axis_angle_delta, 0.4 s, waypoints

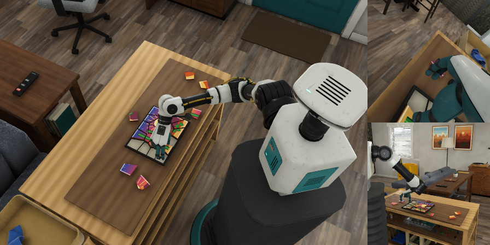R 358 -327 93, -1 13 -99, 52 85 11, 72, tips 15 3 124, 24 90 126, 6 90 126, -10 41 66, -21 39 59. Base. Camera 442 377 1428, -13 -52 -84, -98 21 2

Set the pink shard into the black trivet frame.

position: 9.6 8.3 -0.7; rotation: -0.18 0.01 -0.98 29.3; gripper: 7.2; thumb: 0.0 0.0 0.0; index: 0.0 0.0 0.0; middle: 0.0 0.0 0.0; ring: 0.0 0.0 -0.1; little: 0.1 0.0 0.0
base: 0.0 0.0 0.0
